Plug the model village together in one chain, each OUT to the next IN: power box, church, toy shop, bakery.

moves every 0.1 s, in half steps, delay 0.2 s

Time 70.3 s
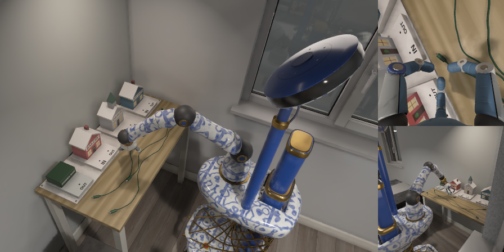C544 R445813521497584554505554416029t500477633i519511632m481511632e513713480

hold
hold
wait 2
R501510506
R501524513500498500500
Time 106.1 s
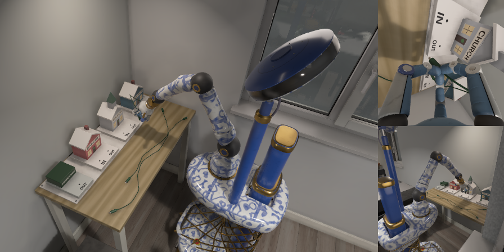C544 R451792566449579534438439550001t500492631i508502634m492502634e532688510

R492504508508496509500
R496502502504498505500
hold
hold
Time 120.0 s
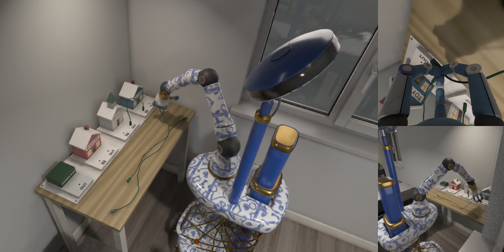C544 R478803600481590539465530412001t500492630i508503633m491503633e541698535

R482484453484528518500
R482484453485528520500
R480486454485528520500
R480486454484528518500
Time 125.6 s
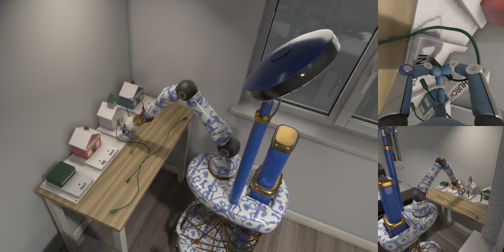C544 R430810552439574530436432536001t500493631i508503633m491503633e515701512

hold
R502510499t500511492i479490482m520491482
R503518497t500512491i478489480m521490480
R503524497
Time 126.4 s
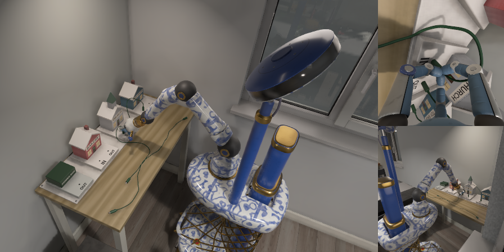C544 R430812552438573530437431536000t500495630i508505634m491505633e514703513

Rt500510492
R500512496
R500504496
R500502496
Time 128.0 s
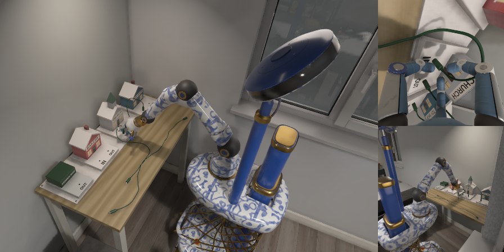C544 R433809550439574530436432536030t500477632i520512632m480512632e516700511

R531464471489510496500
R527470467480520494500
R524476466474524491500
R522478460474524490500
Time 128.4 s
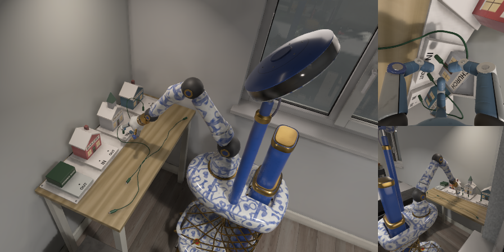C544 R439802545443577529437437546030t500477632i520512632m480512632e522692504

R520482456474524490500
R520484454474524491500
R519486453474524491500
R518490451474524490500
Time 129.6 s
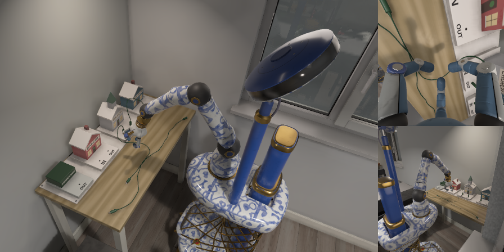C544 R451797512470595500471490595030t500477632i520512632m480512632e527686486

R509512450474524491500
R508512448474522491500
R506516449473522492500
R505518452473524492500
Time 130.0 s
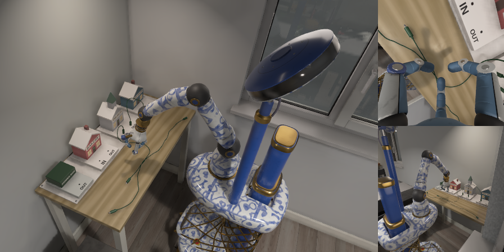C544 R453800499475596485490513599030t500477632i520512632m480512632e526687485

R503520453474524491500
R502522455474524491500
R503524457473524492500
R501526462473524492500
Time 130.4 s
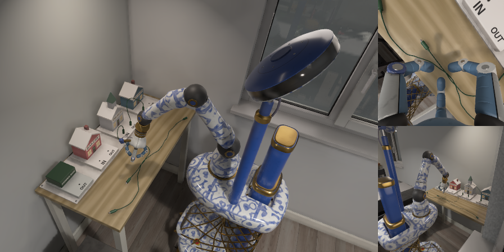C544 R454804490478593472508530595030t500477632i520512632m480512632e522689487

R499530463473524492500
R497532468474522491500
R498530475477520492500
R498528481481518495500
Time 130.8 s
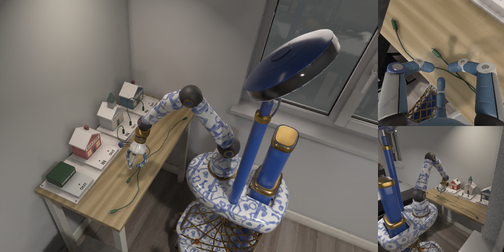C544 R454811481477588459527547584030t500477632i520512632m480512632e517693490

R498522490486514497500
R498516494490508498500
R498508496495504498500
hold
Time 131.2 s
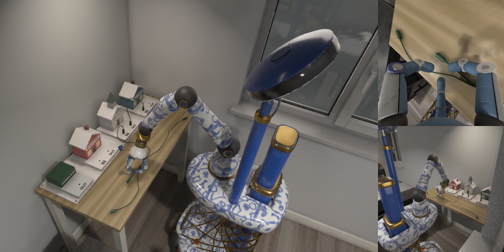C544 R453816478475584451537555575030t500477632i520512632m480512632e514697493

hold
hold
R496508495500498500500
R491518489500496500500
R488528483500496500500
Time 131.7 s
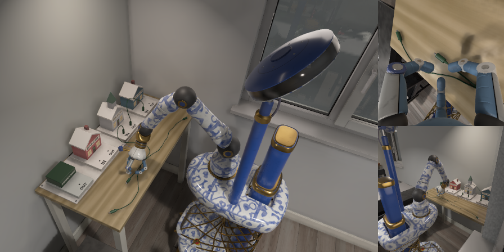C544 R453816478476584451537555575030t500477632i520512632m480512632e513697493

R488534483500494500500
R491530489
R495524493
R499518498
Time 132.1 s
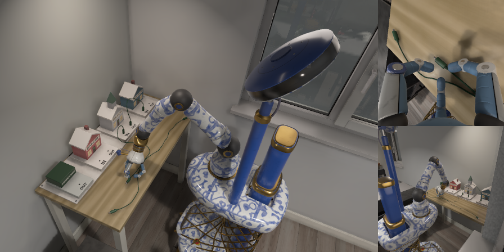C544 R450823474478584450534555576030t500477632i520512632m480512632e508703493

R500512500
hold
Rm500501501
R499504498i499501501
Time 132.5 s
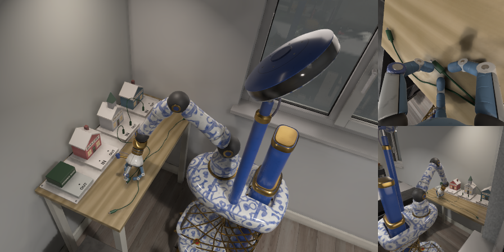C544 R450825474478584450535555576029t500477632i520511632m480510632e506704494

Rm500502502
Rt500503500i498500501m502501501
Rt500505501i496499501m504499501
R497502497t500505500i496498500
R497502497t500504500i495498500m505499500
Rt500504500i495498500m505498500
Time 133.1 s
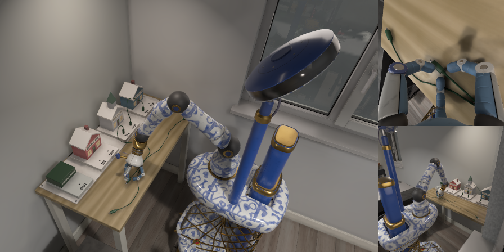C544 R450825474478584450535555576023t500481633i517510633m482509633e506704494

R500504500i496498500m505499500
Rt500504500i496498500m505499500
R500506500t500499500i496497500m505498500
Ri496497500m505498500
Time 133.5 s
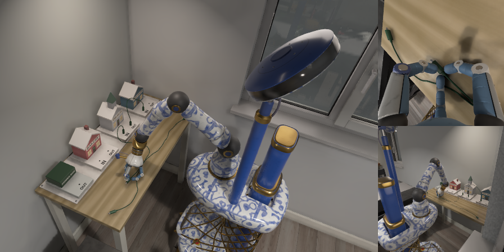C544 R450825474478584450535555576015t500484633i513507633m486507633e506704494

R498508501i496497500m501501500
Rt500504498i495498496m505499496
R499508498m506499496
hold
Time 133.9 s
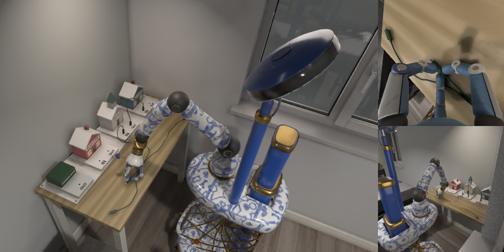C544 R450825474478584450535555576012t500483632i510505633m487505633e506704494

R500498500
R497486499
R497476499t500502500
R500468500t500502500i496498498m504499498
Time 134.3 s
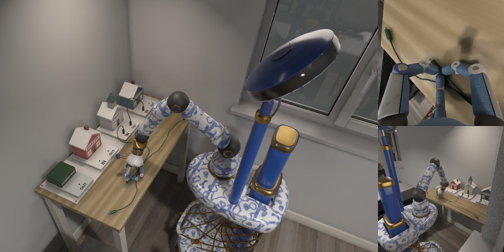C544 R450824474478584450535555576007t500487630i509505631m490505631e507704494

R500464500t500502499i495497497m505498497
R502466499500498500500t500503499i494497496m506497496
R500478500t500503499i493497496m507497496
R501492502t500504499i492497495m508497496
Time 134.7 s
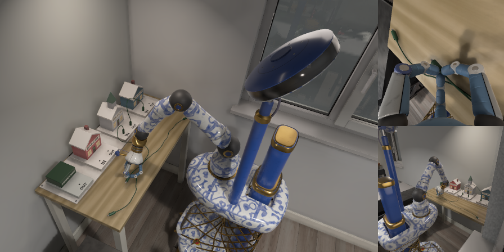C544 R450818474477584450534555576005t500488630i509504631m490504631e511699492

Rt500503499i491497495m509497495
Rt500503499i490496494m510497494
R500498500t500504499i489496493m511496493
R497492499506494504500t500504498i488495492m512496492
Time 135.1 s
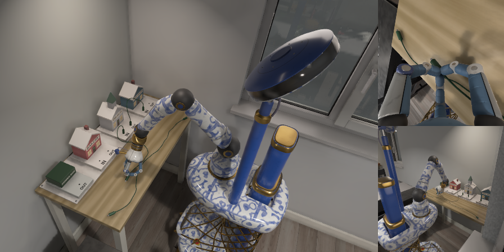C544 R450816474478584450534555576002t500491629i508502632m491503631e511699492

R495482498510486509500t500505498i487495491
R494476496516478511500t500506497i486494490m514495490
R492472497519472514500i485494489m514494490
R489470496522472515500t500506496m515494489
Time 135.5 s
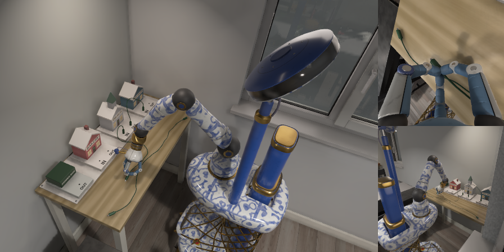C544 R449813474478586454523551583001t500492630i508503633m491503632e513697490

R487470495522472515500t500507496
R484470494522470515500
R483472496522472515500
R484474494522472515500
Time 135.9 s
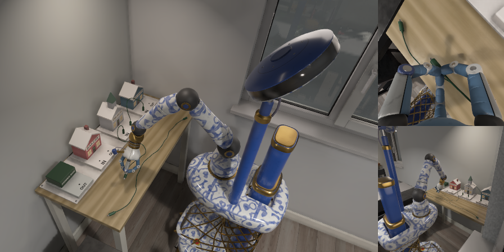C544 R446807473477590463499538593001t500492630i508503633m491503633e517693485

R483476492522472515500
R481478495522472515500
R481480495522472515500
R480480494522472515500
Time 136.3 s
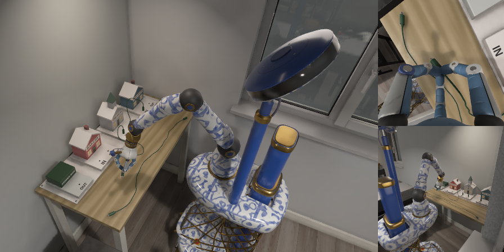C544 R442802472474593472475521595001t500493630i508503633m491503633e520691481

R479480492522472515500
R477482492522472515500
R477484492522470515500
R475484493520470515500
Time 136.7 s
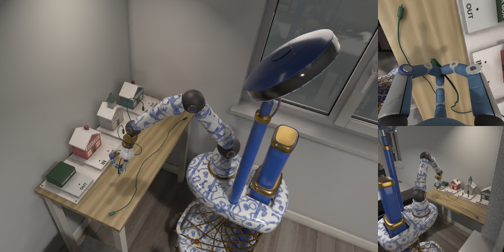C544 R437798471469593481454502589001t500493630i508503633m491503633e521690477

R475486493520472515500
R475488493522472515500
R477490492522472515500
R475490493522472515500
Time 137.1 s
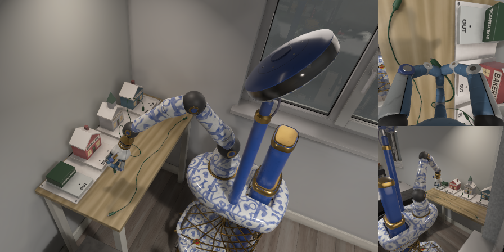C544 R432795470462592488436483575001t500493630i508503633m491503633e522689475

R475492493522472515500
R475492493522472515500
R475494493520472515500
R476496495520472515500
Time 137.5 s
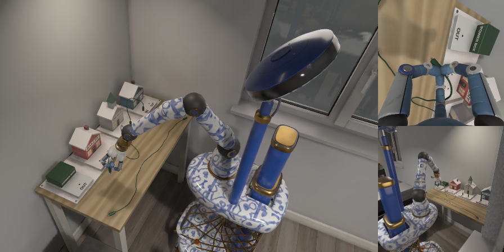C544 R427793468455589493426467558001t500493630i508503633m491503633e522690473

R476498495522472515500
R478498494522472515500
R478500494522472515500
R477502497520472515500
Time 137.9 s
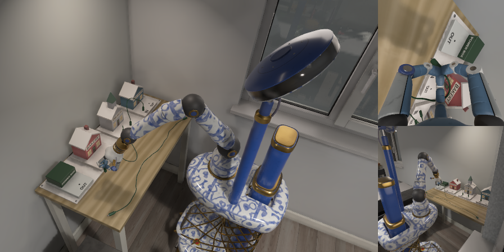C544 R421792467445583496420449532001t500493630i508503633m491503633e520691472

R479502496520472515500
R484504498518474512500
R487504499516478511500
R489504500510484509500
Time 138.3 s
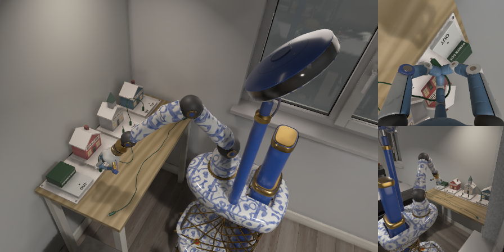C544 R416793466438578496422438509001t500493630i508503633m491503633e518693473

R493502499507490506500
R497500499503494503500
R500500500
hold
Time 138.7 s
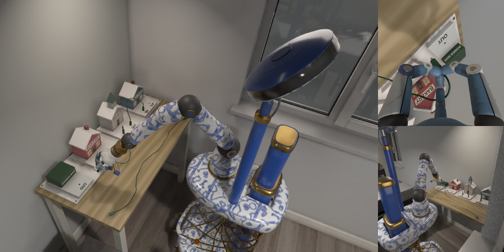C544 R414793466434575495425434496001t500493630i508503633m491503633e517693474

hold
R483508490
R464516478501500502500
R453522472
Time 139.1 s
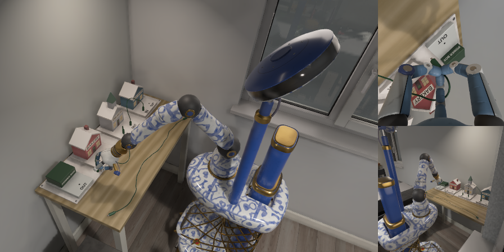C544 R414793466434575495425434496001t500493630i508503633m491503633e516694474

R450526469
R447530473503500501500
R448530475
R455528482
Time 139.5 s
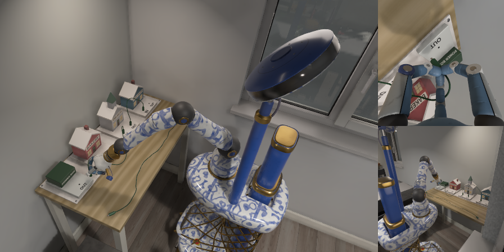C544 R402800459434575495425434495001t500493630i508503633m491503633e508704468

R467524488
R479520496
R487514499
hold
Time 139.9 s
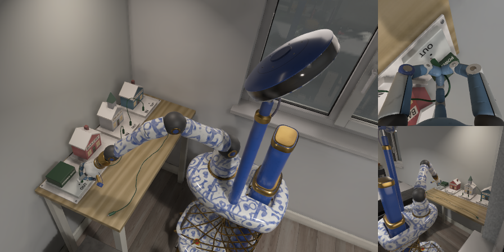C544 R394805456434575496425434495001t500493630i508503633m491503633e502712466

R500502500
hold
hold
R497506503
